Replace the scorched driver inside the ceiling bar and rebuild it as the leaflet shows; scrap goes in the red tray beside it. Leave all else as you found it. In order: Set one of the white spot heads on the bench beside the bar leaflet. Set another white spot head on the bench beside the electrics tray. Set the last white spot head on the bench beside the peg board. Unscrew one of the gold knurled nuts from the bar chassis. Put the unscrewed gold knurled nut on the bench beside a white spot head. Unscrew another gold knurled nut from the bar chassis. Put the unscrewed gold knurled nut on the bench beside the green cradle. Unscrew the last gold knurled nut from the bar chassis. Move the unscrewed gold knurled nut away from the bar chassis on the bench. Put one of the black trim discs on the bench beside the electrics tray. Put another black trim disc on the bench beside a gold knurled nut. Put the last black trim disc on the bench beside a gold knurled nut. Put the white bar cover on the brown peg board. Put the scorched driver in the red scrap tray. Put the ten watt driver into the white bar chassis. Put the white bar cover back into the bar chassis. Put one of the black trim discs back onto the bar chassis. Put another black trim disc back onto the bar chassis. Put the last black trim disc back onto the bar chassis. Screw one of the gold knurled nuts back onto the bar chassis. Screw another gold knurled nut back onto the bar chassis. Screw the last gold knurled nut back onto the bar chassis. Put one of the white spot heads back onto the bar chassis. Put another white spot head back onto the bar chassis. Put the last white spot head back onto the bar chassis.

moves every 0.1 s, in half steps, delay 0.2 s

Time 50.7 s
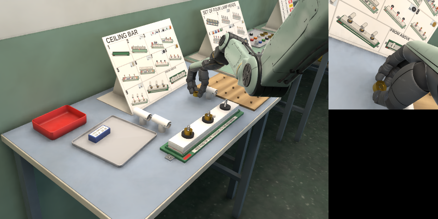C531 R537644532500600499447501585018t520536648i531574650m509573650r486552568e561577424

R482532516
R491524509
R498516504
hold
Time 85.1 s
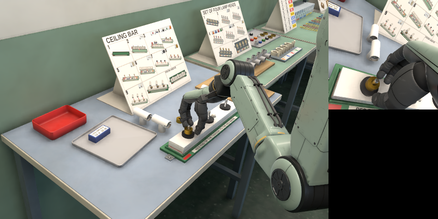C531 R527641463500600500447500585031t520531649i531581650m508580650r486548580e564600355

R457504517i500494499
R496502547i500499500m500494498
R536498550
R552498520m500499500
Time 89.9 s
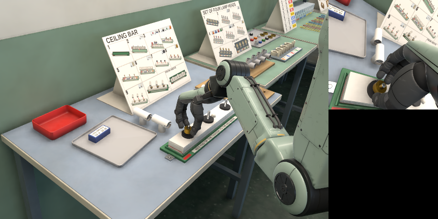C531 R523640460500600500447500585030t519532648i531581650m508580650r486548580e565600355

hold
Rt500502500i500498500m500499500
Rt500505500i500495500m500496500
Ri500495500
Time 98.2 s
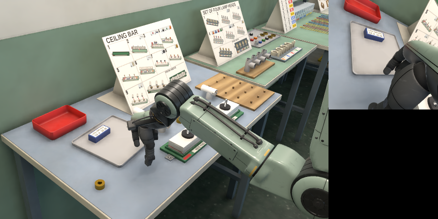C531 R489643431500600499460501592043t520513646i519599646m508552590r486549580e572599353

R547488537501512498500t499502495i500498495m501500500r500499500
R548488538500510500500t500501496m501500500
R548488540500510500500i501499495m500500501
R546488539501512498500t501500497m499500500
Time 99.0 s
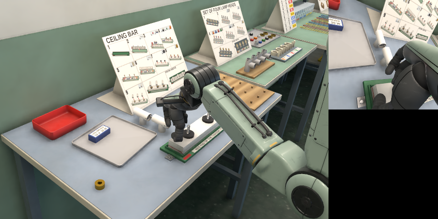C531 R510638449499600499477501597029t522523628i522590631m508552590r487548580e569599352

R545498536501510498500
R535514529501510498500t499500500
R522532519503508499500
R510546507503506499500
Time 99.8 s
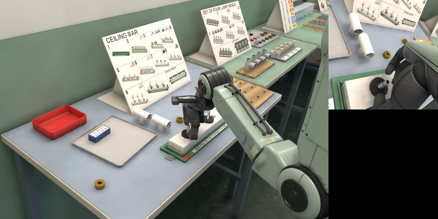C531 R523646460500600500489500599029t522523629i522590631m507552590r487548580e567600353

hold
hold
Rt500503500i500497501
Rt501504500i501495501
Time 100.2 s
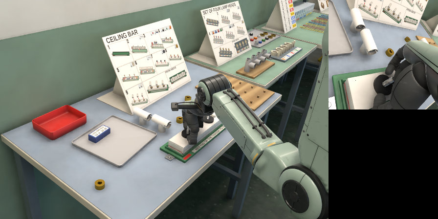C531 R523649460500600500489500599029t522523629i522590630m507552590r487548580e567600353

hold
Rt500504500i500496501
Rt500499500i500496501
Ri500496501
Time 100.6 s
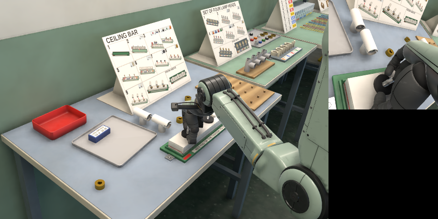C531 R523649460500600500489499599024t522526629i523585630m507552590r487548580e567600352

Rt500499499i500500501
Rt500503499i500499500m500500499r500501499
Rt500506499i500498499m501500496r500500497
Rt501507499i501496499r500500496
R501494498m500500496
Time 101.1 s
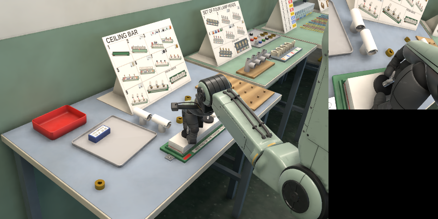C531 R523649460500600500489500599023t522526628i523583630m507552589r486548580e567600352

R501478498i501494499m500500496r500500496
R500464500t500505499m500500496
R500460500m500500496r500500497
R498458499500502500500t500506498m500500496r500501497
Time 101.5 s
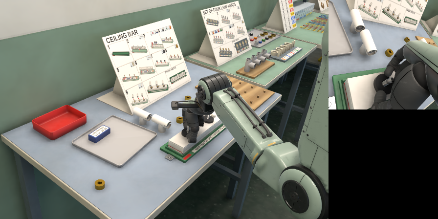C531 R523647460500600500489500599020t523528629i523583630m508552584r487548575e567600352

R495454496500504500500
R483464485500508500500i501494498m500500497r500501497
R463482470498512499500m500501497r500501497
R449502454498514499500
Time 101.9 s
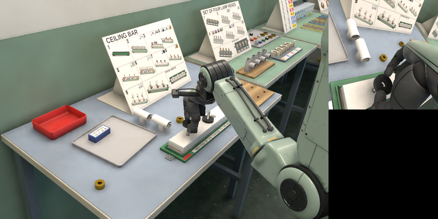C531 R523639460500600500490500600020t523529629i523583630m508553580r486549572e567600354

R437514446500516500500
R433520440500516500500t500505499i501493498m500501499r500502499
R431520439498518499500
R429522438497518501500
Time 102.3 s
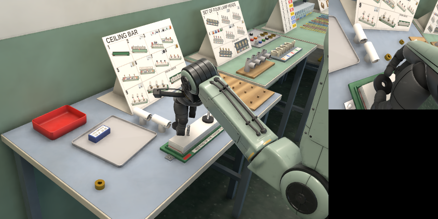C531 R512637450500600500502500600020t523529629i523583630m508554576r486550568e568600354

R429524438497518501500
R434532443497518501500
R445546452497516501500
R460558464498516499500
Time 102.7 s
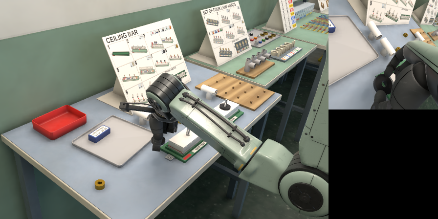C531 R497641436500600501516499599021t523529629i523583631m508554576r486552568e567600358

R476562480497514501500
R489556490497510501500
R495542496499508502500
R498526499
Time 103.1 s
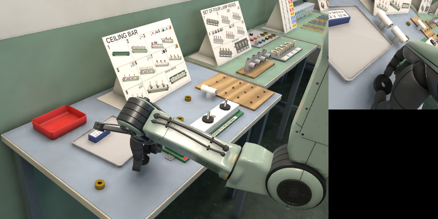C531 R488653428501600500528499596021t523529629i523583631m508554576r486552568e561600361

R502510501500502500500
hold
hold
R500504500t500504499i501496499
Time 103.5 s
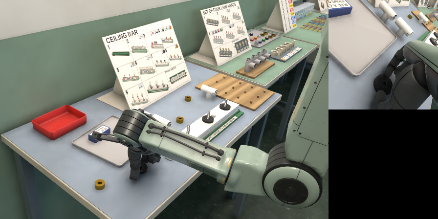C531 R487659427500600500532500595021t523528629i523583630m508554576r486552568e560600362

Rt500501500i500499500
Rt500499500i500501500
hold
Rt500499500i500501500
Rt500498500i500501500
Rt500495500i500504500
R500498500498498499500t499493501i499508501m500499505r500498504
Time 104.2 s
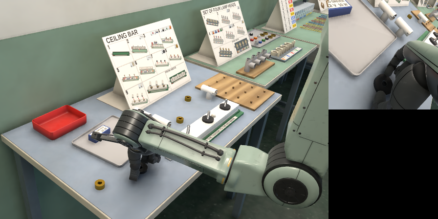C531 R487659427500600500532500595023t523527629i523584630m508554576r486552568e560600362

R502476501498488499500m500498509r500499506
R503450504500474500500t499498500m500498509r500499506
R511432510500462500500t500501499i499500500m500499508r500499507
R520424518500452500500t500502499m500500505
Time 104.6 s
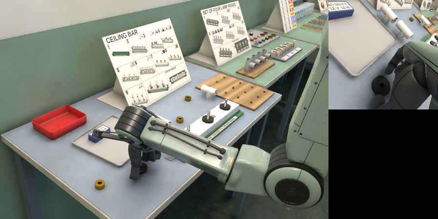C531 R487656428500600500526500597032t522521630i522591631m508553582r486550572e561600361

R532438530500450500500r500498505
R539458540499454502500i500499500m500501502
R542478546499458502500
R544490547502462501500m500500501
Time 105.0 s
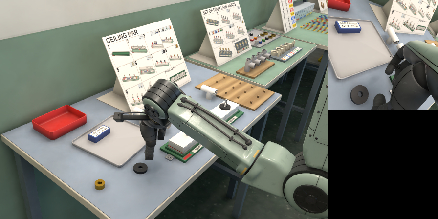C531 R493641433500600499490501600030t522522629i522591631m508552589r487548579e569600357

R543494544503464499500
R544496543503464499500
R543496544502462501500
R543496544500462500500
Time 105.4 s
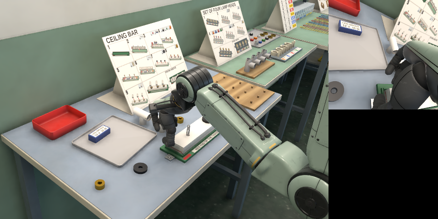C531 R502639443500600499461501592030t522522629i522590631m508552590r487548580e571599352

R544496547500462500500
R546496548500460500500
R548494549501460498500
R552494553501456498500
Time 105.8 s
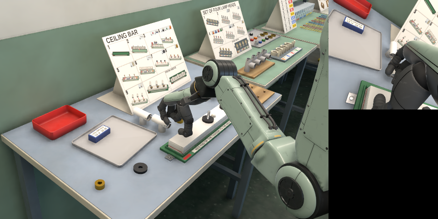C531 R512638453500600499436500577030t522522629i522590631m508552590r487548580e566600354

R558494560500450500500
R563492564500446500500
R565492568501444498500
R566494571501442498500
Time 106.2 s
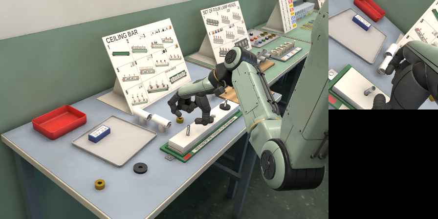C531 R522637464500600500415500553030t522522629i522590631m508552590r487548580e562600369

R565498568498444499500
R555506557498452499500
R536522537501460498500
R518538517501472498500
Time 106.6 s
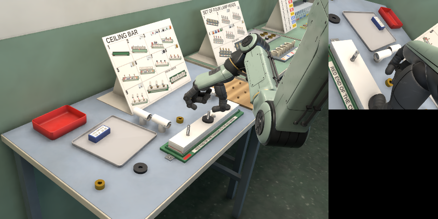C531 R539636481499600500400499507030t522522629i522590631m508552590r487548580e565594396

R506550505501486498500
R502550501501496498500
R500538500
R500522500
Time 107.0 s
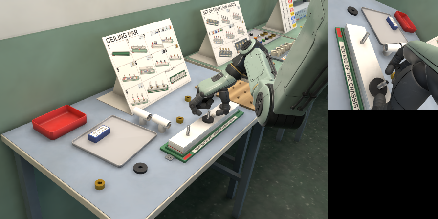C531 R542645485500600500401500489030t522522629i522590631m508552590r487548580e567589407

hold
hold
Rt500501500i500499501
Rt500505500i500495501
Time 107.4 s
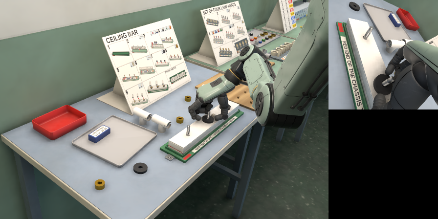C531 R542649485500600500401500489029t522522629i522590630m508552590r487548580e567588407

hold
hold
Rt500504500i500495501
hold
Rt500498500i500499501
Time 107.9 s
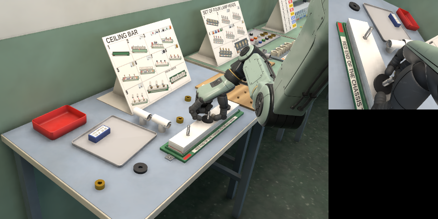C531 R542649485500600500401500490023t522527629i522586630m508552590r487548580e567588407

Rt500500499i500499499m500500499
Rt501502499i501497499m500500497r500501497
Rt501506498i501495498m500499496r500500496
R500502500t501505499m500500496
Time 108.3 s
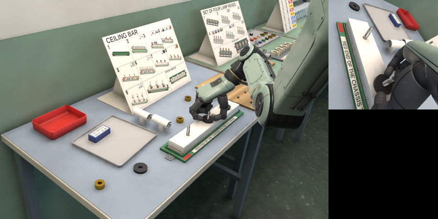C531 R542649485500600500401500490022t522527629i523584630m508552589r487548580e567589407

R500488500t500505499i500494499m500500496r500500497
R500470500m500500496r500500497
R500458500t501506498m500500496r500500497
R498456499m500500496r500501497
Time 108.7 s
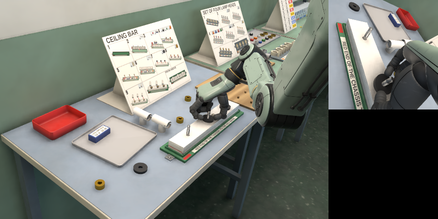C531 R542647485500600500401500490020t522528629i523583630m508552584r487548575e567589407

R496456503500502500500m500500496r500501497
R491458509500508500500
R477480527498514499500m500501497r500501497
R460510543497518501500
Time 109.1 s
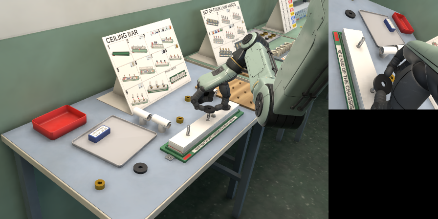C531 R542639485500600501400500490020t523529629i523583630m508552580r486549572e566589407

R448532560499524502500
R442546568502528501500t500505498m500501499r500501498
R440554567503528499500
R445558561503528499500
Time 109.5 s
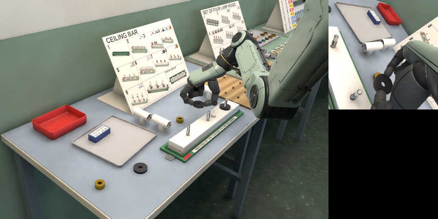C531 R532640496500600499400500507020t523529629i523583630m508553577r486550569e564586412

R459560545502524501500
R476560528504520502500
R487548514504516500500
R496532505504510500500
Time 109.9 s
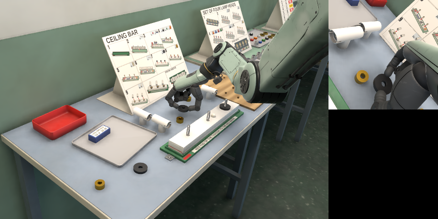C531 R522652507501600498403501524020t523529629i523583630m508554576r486551567e559580421

R500516500
R501506498502502501500
hold
hold
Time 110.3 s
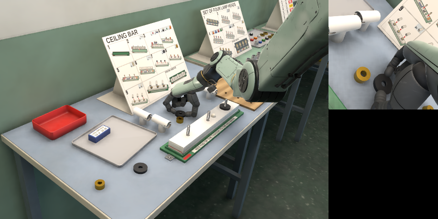C531 R521659509500600500405500532020t523529629i523583630m508554576r486551567e558580421

R500502500t500503499i501497499
Rt500501500i500499500
Rt500499500i500501500
hold
Rt500498500i500501500
Rt500498500i500501500
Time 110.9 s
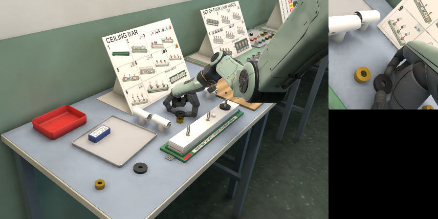C531 R521659509500600500405500532021t522528629i523584630m508554576r486551567e558580421

R500502500t500495500i499505500
R500498500500502500500t500494500i499507500m500499506r500498505
R506478501500512500500t499494500i498508501m500500507r500497507
R515458500500524500500t499498500i499504501m500500507r500497508
R537452497500536500500t500501500i500500501m500500507r500499507
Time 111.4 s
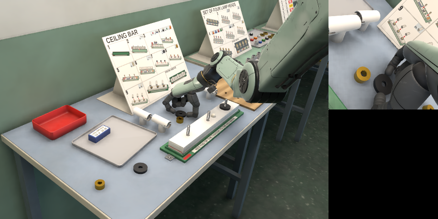C531 R521659509500600500405500532026t522525629i522586629m508554576r486551567e558580421

R556452498500544500500i500498500m500499506r500500505
R572454498500552500500m500499505r500501504
R584458499498558499500
R590458500498560499500
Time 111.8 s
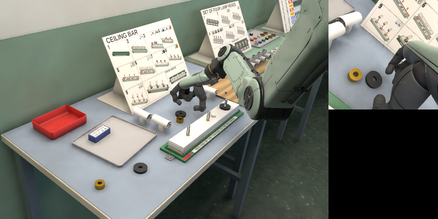C531 R528649508500600500417500556031t522522629i522591631m508553587r487548578e561587410

R592458501501562498500
R589464499501560498500
R582472499499554497500
R564494499499544497500
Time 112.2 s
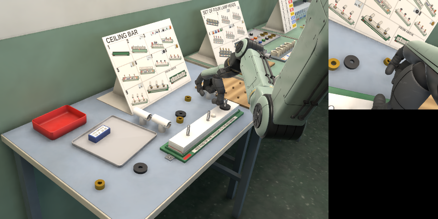C531 R548640509499600500450500587030t522522629i522590630m508552589r487549580e565592399

R539520501499534497500
R522544501499524497500
R507556499501514498500
R501550498501506498500
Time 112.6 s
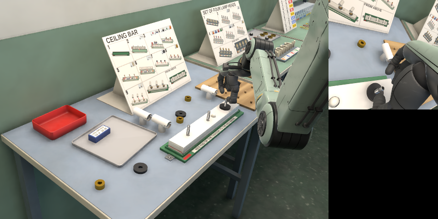C531 R562638509499600500483500598030t522522629i522590630m508552589r487549580e566594395

R498534499
R500518500
hold
hold
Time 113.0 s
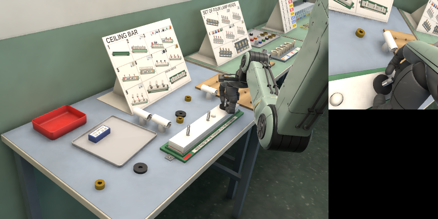C531 R563648508500600500489500599030t522522629i522590630m508552589r487549580e565595393

Rt500501500i500500501
Rt500504500i500496501
Rt500505500i500495501
hold
Rt500504500i500495501
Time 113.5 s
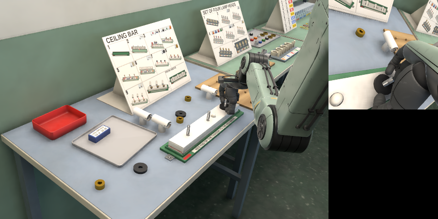C531 R563649509500600500489500599029t522523629i522590630m508552589r487549580e565595393

Ri500495501
Rt500499499i500500501
Rt500501499i500499499m500500499r500500499
Rt501503498i501497498m500500496r500500496
Rt501505499i501495499
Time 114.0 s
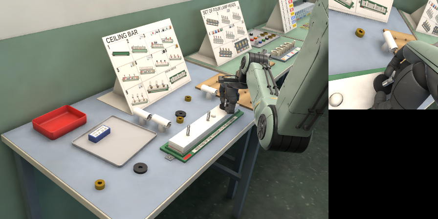C531 R563649509500600501489499599022t522527629i523584631m508552589r487549580e565595393

Rm500500496r500500496
R498490499t500505499i501494499m500500496r500500497
R498474499m500500496r500500497
R500462500t500506499m500500496r500501497
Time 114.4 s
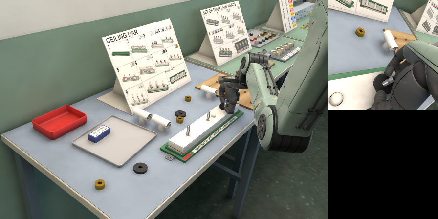C531 R563649509500600500489500599021t523528628i523583630m508553585r487549576e565595393

R500456500i501494499m500500496r500501497
R496456503500504500500
R492458507500508500500m500500497r500501497
R475476519499512502500
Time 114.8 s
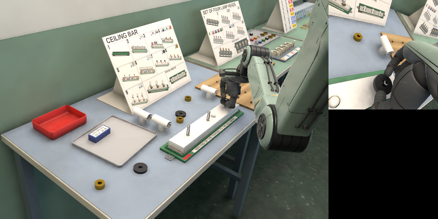C531 R563642508500600500489500599020t523528629i523583630m508553580r486550572e565594393

R455500534499518502500m500501497r500501497
R438524548498524499500
R429536557501526498500
R431548554501526498500
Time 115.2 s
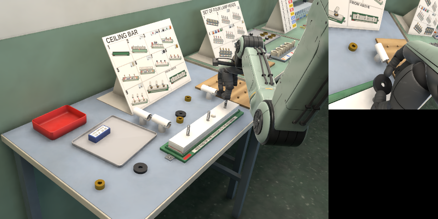C531 R557637513499600500499500600020t523528629i523583631m508553577r486551569e563593398

R441558545500526500500
R459564532502524501500
R476566518503522499500
R490554507503516499500
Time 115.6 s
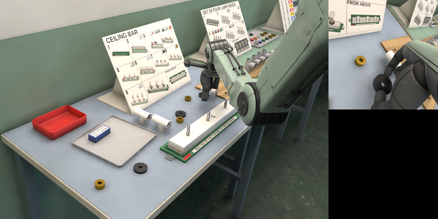C531 R543647524500600498519502598020t523529629i523583631m508554576r486551568e555587409

R495536502503510499500
R500520500
hold
R501504498
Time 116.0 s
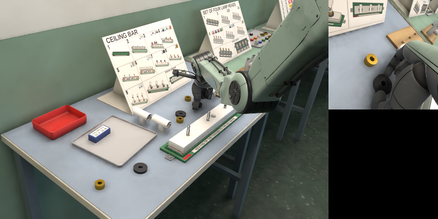C531 R539659527500600499532501595020t523529629i523583631m508554576r486551568e552584415

hold
Rr500501500
Rt500502499i500497499
Rt500499500i500500501r500499500
Ri500501500r500499500
Rt500499500i500501500
Rt500499500i500502500
Rt500498500i500502500
